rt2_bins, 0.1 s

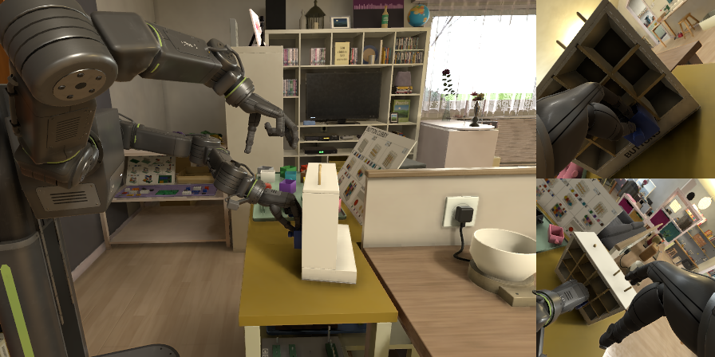R 485 -230 1082, 8 -2 -100, 99 -7 8, 81, tips 13 -11 103, 20 89 104, 5 90 105, -8 34 56, -18 32 50. L 552 -197 868, 39 -15 -91, -81 41 -42, 0, tips 12 -34 104, 20 -45 105, 5 -45 106, -8 -36 47, -18 -35 42. Base. Camera 304 -877 1200, 25 93 -27, 96 -26 -2

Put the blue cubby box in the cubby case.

0 128 128 128 128 128 128 0 128 128 128 128 128 128 128 128 128 128 128 128 128 128 128 129 128 129 122 123 130 255 128 131 129 128 125 129 128 126 128 128 129 128 128 128 128 128 128 128
